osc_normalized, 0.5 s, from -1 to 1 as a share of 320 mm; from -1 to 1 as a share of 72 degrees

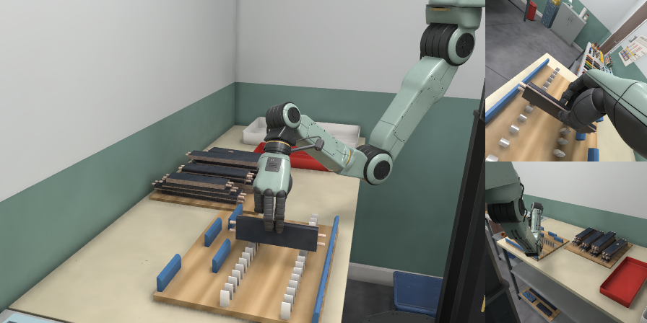R 504 437 944, 0 1 -100, 10 99 1, 10, tips 20 42 148, 31 71 149, 9 71 149, -14 52 68. Base. Camera 416 1432 1443, 16 -93 -33, -98 -18 2

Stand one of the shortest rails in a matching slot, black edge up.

[-0.004, 0.007, -0.056, -0.025, 0.004, 0.000, 1.00, 0.000, 0.000, 0.000, 0.000, 0.000, 0.000, 0.000, 0.000, 0.000, 0.000, 0.000, 0.000, 0.000, 0.000, 0.000]
